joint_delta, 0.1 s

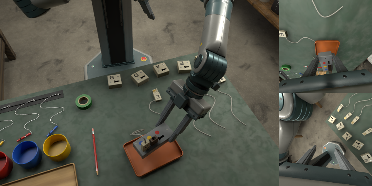R joints 94 8 -70 91 -62 91 -136, 471 130 280, -36 34 -87, 62 -61 -50, 80. L joints 94 13 -111 42 -50 57 -48, 871 74 84, 22 -46 -86, 91 42 1, 54. Torso joints 644. Camera 1198 -74 770, -58 11 -81, 19 98 -1

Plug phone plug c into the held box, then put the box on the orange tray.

R500500500501500499501500 L480471503441505516495490
